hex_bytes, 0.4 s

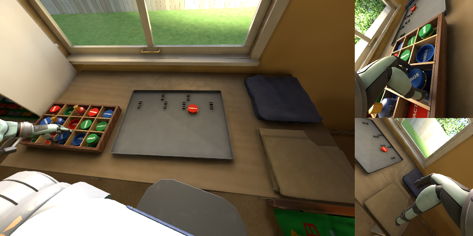R 414 207 11, 0 100 -1, -7 1 100, 81, tips 13 -10 103, 18 89 104, 3 90 105. L -582 510 250, 0 100 0, -78 0 -63, 38, tips 13 -5 105, 13 -74 106, 5 -37 62. Camera 549, -5 83 55, 100 6 0

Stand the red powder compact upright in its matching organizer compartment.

8008008008008008000008008008008008008008008008007FB7055528008008006B18018448007FF7B6800800800800
